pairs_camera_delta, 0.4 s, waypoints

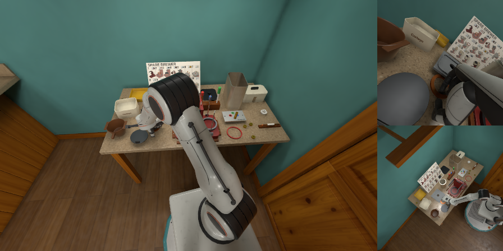R -243 40 983, 1 64 77, -7 -77 64, 11, tips 24 43 155, 25 89 157, 9 62 106, -14 57 94, -31 56 85. Base. Camera 785, 0 -64 -77

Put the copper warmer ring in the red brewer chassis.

position x=+0 y=+6 z=+7 grip=-1 thumb thumb_x=+0 thumb_y=+0 thumb_z=+0 index index_x=+0 index_y=+0 index_z=+0 middle middle_x=+0 middle_y=+0 middle_z=+0 ring ring_x=+0 ring_y=+0 ring_z=+0 little little_x=+0 little_y=+0 little_z=+0
